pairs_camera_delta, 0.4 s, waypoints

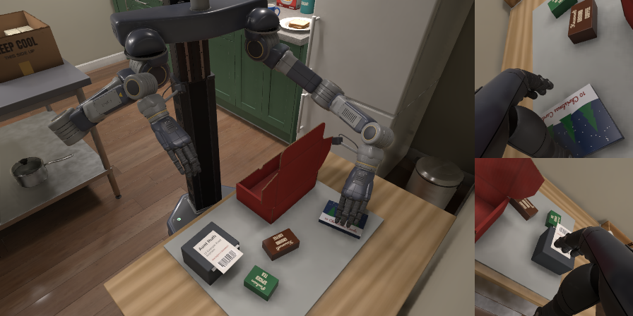R -154 9 910, 6 79 62, 70 41 -59, 96, tips 15 -12 123, 21 106 124, 4 106 125, -13 107 122, -28 104 102. L 331 152 970, 1 76 65, 51 -56 65, 96, tips 15 12 123, 21 -106 124, 4 -106 125, -13 -106 121, -28 -104 102. Base. Camera 1618, -1 -76 -65

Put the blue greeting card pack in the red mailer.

L: position x=+0 y=+36 z=+31 rotation rx=+0.1 ry=+0.4 rz=+0.4 thumb thumb_x=+0 thumb_y=+0 thumb_z=+0 index index_x=+0 index_y=+0 index_z=+0 middle middle_x=+0 middle_y=+0 middle_z=+0 ring ring_x=+0 ring_y=+0 ring_z=+0 little little_x=+0 little_y=+0 little_z=+0 | base forward=+0 left=+0 turn_left=+0.0
